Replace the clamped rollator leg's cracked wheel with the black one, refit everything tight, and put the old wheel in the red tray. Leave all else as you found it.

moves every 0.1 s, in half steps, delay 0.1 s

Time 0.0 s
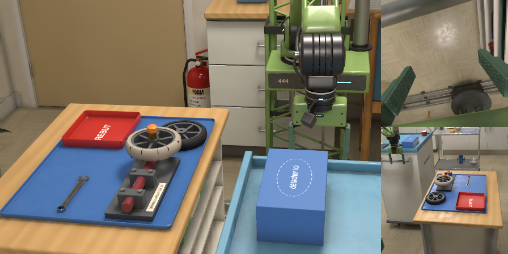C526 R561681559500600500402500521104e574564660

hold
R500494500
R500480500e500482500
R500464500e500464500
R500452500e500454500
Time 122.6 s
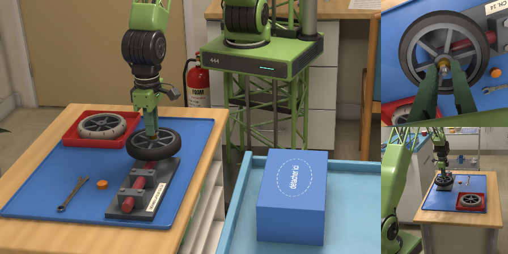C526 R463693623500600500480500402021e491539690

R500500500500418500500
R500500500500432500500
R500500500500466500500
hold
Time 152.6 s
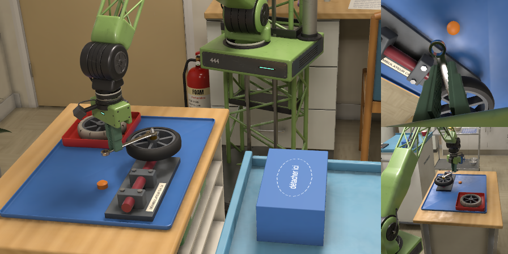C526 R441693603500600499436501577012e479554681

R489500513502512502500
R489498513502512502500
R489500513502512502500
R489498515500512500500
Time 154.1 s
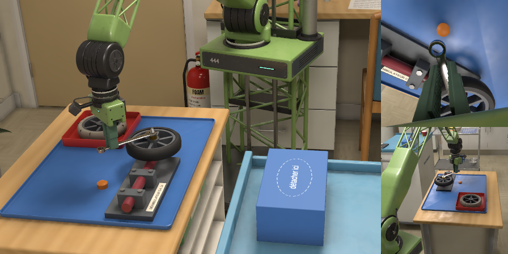C526 R438693606501600499446502584012e477553683

R502498491500484502500
R499500486
R491500486500494500500
R483498481
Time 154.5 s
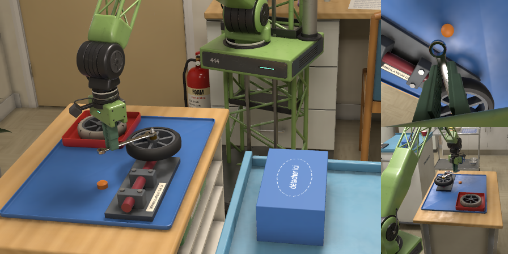C526 R438693604500600499441501581012e478553682

R481494480500496500500
R477492481500488502500
R471494480500482500500
R450502468500474500500
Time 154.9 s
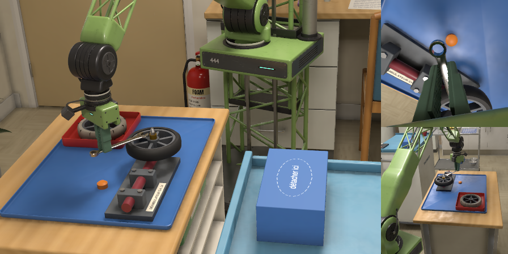C526 R434692600500600499436501577012e476556681

R426518455500468500500
R417540451500466500500
R418556453498466500500
R433572460498464500500
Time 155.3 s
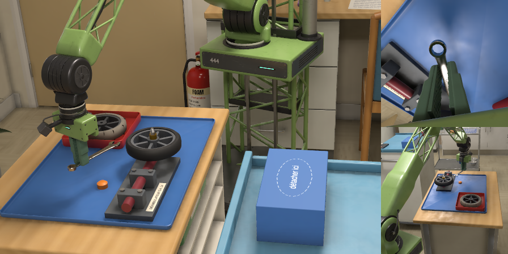C526 R416699589501600500418501557012e464573673

R450584470498464502500
R471580482498466502500
R488564490498466500500
R495544497500470500500
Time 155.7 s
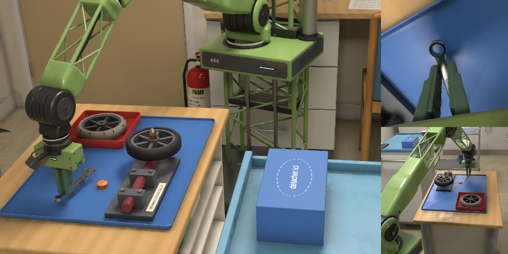C526 R409714585501600499407501536012e459586669

R500528500500478500500
R502512500500488500500
R502502500500496500510
R500500500500500500507
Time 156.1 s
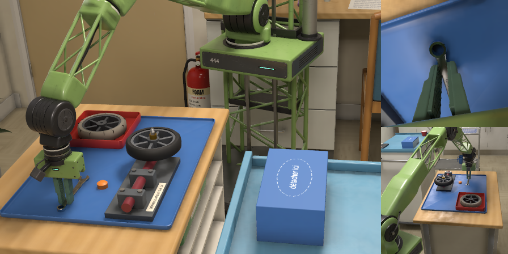C526 R409719584501600499403501523012e458591667

hold
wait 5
R502500500
hold
hold
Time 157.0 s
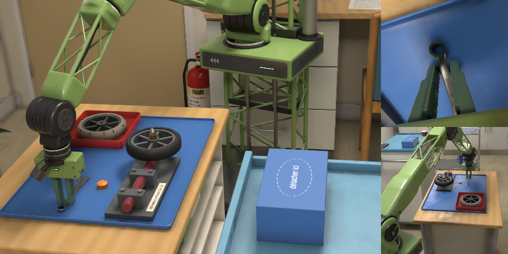C526 R409719585501600499403501523019e458591667

hold
R500484500
R502468502500500500524
R515460513
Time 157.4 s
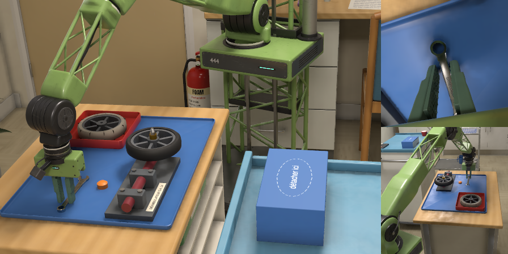C526 R409717584501600499403501523019e458590667

R533466527
R556474547
R569482560
R567492559
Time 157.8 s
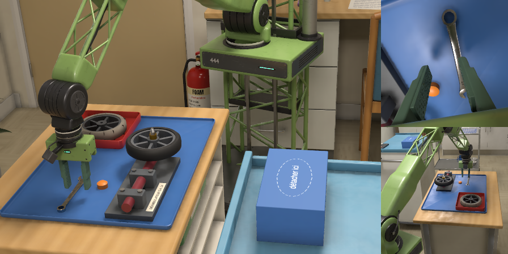C526 R418711592501600499403501523043e462579671

R554500549
R539504534
R525502519
R512502508
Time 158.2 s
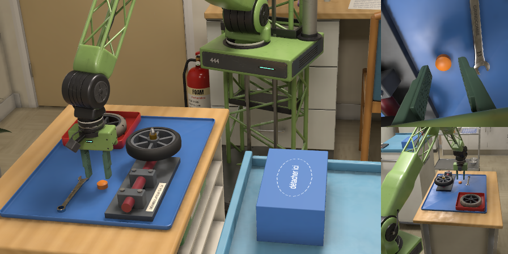C526 R429710602501600499403501523043e468568675

hold
hold
hold
R498518500500500500494
R498534500
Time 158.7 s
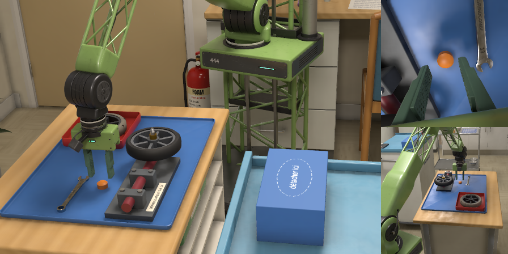C526 R430711602501600499403501523043e469567675

R498540500
R500530500
R500518500
hold
